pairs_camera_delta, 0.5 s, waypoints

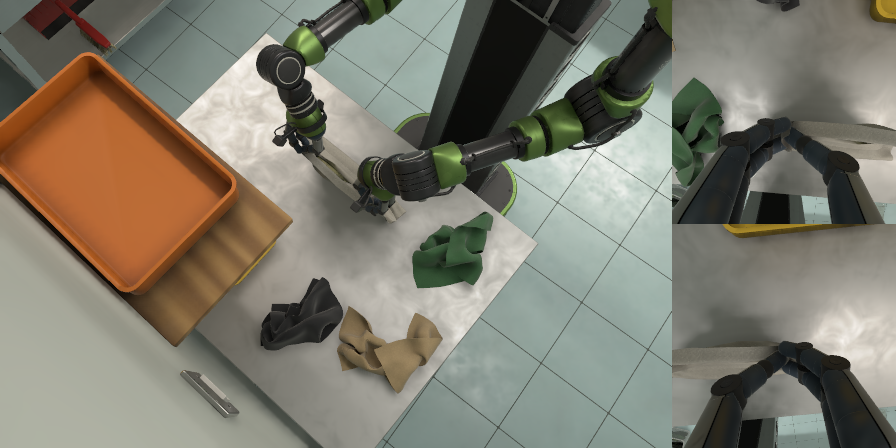R -70 -171 1300, -9 35 93, -75 -64 17, 0, tips 0 -6 145, 12 3 146, -12 4 147. L 77 -44 1262, -5 38 92, -76 -62 21, 0, tips 0 8 145, 12 -1 146, -12 -1 147. Base. Camera 2141, 0 -28 -96

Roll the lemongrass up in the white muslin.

R: position x=+17 y=-20 z=-3 rotation rx=-1.0 ry=-0.8 rz=+0.2 thumb thumb_x=+0 thumb_y=+25 thumb_z=-15 index index_x=+0 index_y=-19 index_z=-10 middle middle_x=+0 middle_y=-20 middle_z=-11 | L: position x=+17 y=-20 z=-3 rotation rx=-1.0 ry=-1.0 rz=+0.3 grip=+1 thumb thumb_x=+0 thumb_y=-26 thumb_z=-15 index index_x=+0 index_y=+20 index_z=-11 middle middle_x=+0 middle_y=+21 middle_z=-11 | base forward=+0 left=+0 turn_left=+0.0
